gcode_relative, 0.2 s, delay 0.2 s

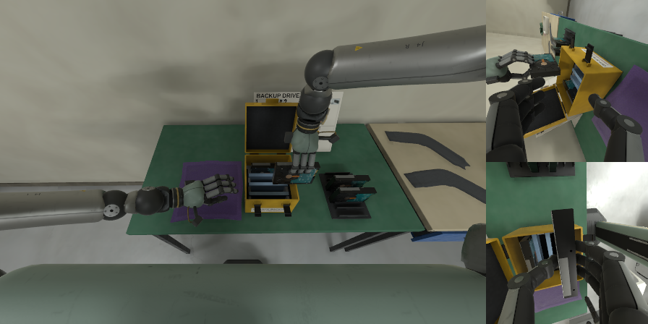R 459 -183 1057, -21 -2 -98, -98 0 21, 20, tips 0 -20 144, 23 18 146, 0 18 147, -23 18 146. L 384 54 1008, 29 -88 -38, -12 36 -92, 69, tips 0 44 145, 23 -43 146, 0 -43 147, -23 -43 146. Base. Head 0 55. Camera 127 1 1555, 57 0 -82, 0 -100 0

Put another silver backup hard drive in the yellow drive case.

T1 G91 G1 X-9.6 Y25.1 Z-13.7 A0.0 B0.0 C0.0 S5.1
T2 G91 G1 X0.0 Y0.4 Z0.0 A0.0 B0.0 C0.0 S69.3
